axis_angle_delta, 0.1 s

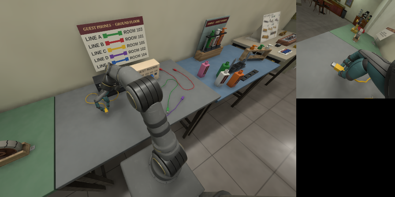R 437 155 83, -30 1 -95, 4 100 0, 9, tips 13 26 104, 18 49 105, 3 45 105. Base. Camera 8 120 580, 57 -32 -75, -49 -87 0

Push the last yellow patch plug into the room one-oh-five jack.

position: 0.6 -3.3 0.1; rotation: -0.02 0.00 -1.00 13.0; gripper: 0.0; thumb: 0.1 1.3 -0.4; index: -0.1 -0.8 -0.3; middle: 0.1 -0.5 -0.2
